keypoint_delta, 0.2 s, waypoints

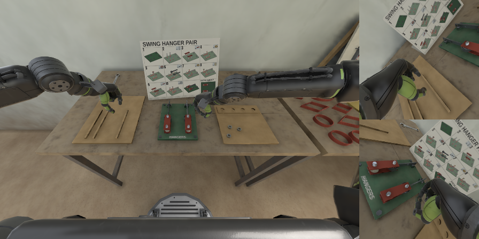R 97 406 376, 2 100 0, -53 1 85, 5, tips 18 32 106, 18 60 108, 7 44 64, -10 41 58, -22 41 52. L -266 350 367, 0 100 0, -26 0 -97, 22, tips 15 -21 124, 15 -72 125, 7 -44 74, -10 -40 66, -21 -39 59. Base. Head 0 50. Camera 463, 0 77 64, 100 0 0

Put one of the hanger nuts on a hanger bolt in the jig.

R430500500505500512495500488t500503499i501496498m500500500r500500500l501499500 L500499501501501504499501495t500500500i500501500m500500500r500500500l500500500 B500500500
